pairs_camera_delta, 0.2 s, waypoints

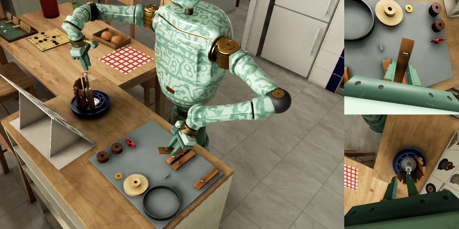R -401 -230 1430, 8 69 72, -16 72 -67, 24. L -1 146 1262, -51 69 52, -36 -72 59, 27. Base. Camera 1033, 4 -75 -66

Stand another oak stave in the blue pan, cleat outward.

R: position x=+23 y=+22 z=-21 rotation rx=+1.4 ry=+8.4 rz=+5.0 grip=+3 | L: position x=-31 y=-21 z=+2 rotation rx=-2.3 ry=-1.1 rz=+9.3 grip=-27 | base forward=+0 left=-1 turn_left=+0.0
